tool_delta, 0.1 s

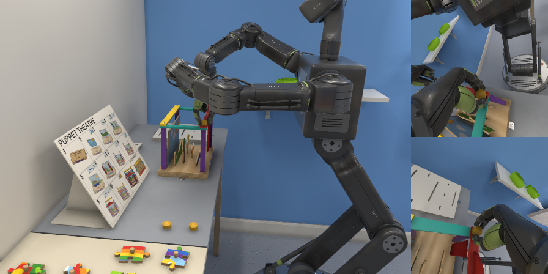R 34 387 1576, 0 100 0, 44 0 90, 18, tips 15 31 124, 24 63 125, 6 65 124, -10 43 56, -22 42 51. L 4 387 1307, 1 100 0, -85 0 -53, 18, tips 14 -30 124, 24 -61 126, 6 -64 125, -10 -43 56, -22 -42 51. Base. Camera 1413, 1 32 95, 100 -2 0

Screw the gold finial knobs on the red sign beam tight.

R500500500500500498485t500504499i499498499m500498499r500500500l501500500 L500500500500500498486t500497499i499502499m500502499r499500500l501501501 B500500500
